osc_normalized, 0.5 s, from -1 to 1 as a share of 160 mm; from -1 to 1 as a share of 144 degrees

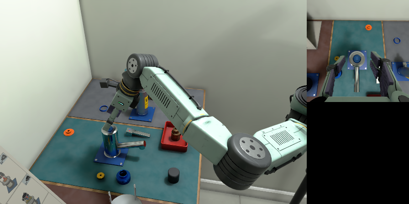R 818 168 993, 46 11 -88, 23 -97 0, 68. Camera 414 727 1583, 32 -73 -61, -92 -40 0

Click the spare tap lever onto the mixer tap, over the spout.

[-0.108, -0.513, -0.289, 0.007, -0.030, -0.003, -0.14]
